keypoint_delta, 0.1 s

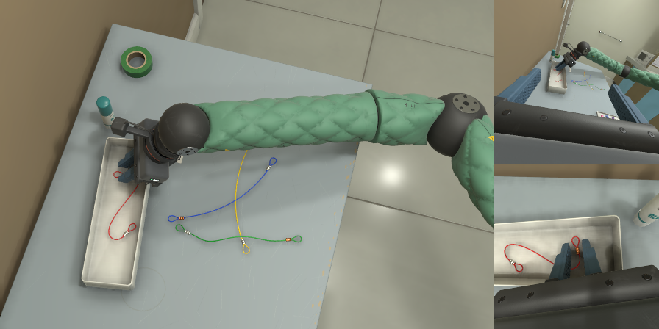R -216 1379 546, -58 81 -4, -7 0 100, 19. L -282 1153 79, 27 7 96, 96 -14 -26, 110. Camera 2251, 1 93 38, 100 -1 0

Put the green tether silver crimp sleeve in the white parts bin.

R508475500 L500500500500500500500500499
